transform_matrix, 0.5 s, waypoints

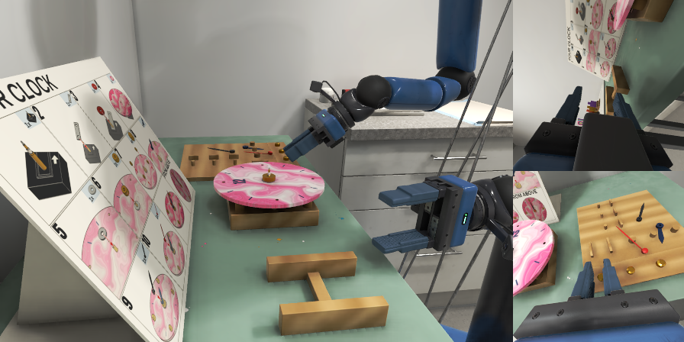R 445 -107 899, 79 0 -62, 0 -100 0, 20. L 368 263 921, 96 28 0, 0 0 -100, 60. Base. Camera 574 682 1157, -6 -93 -36, -100 6 1
right matrix: 0.619 -0.002 0.786 0.445 0.000 -1.000 -0.003 -0.107 0.786 0.002 -0.619 0.899; gripper: 0.020
left matrix: 0.279 0.001 0.960 0.368 -0.960 -0.001 0.279 0.263 0.001 -1.000 0.001 0.921; gripper: 0.060
base: 0.000 0.000 0.000

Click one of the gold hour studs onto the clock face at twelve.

right matrix: 0.613 -0.007 0.790 0.444 -0.002 -1.000 -0.007 -0.107 0.790 0.003 -0.613 0.880
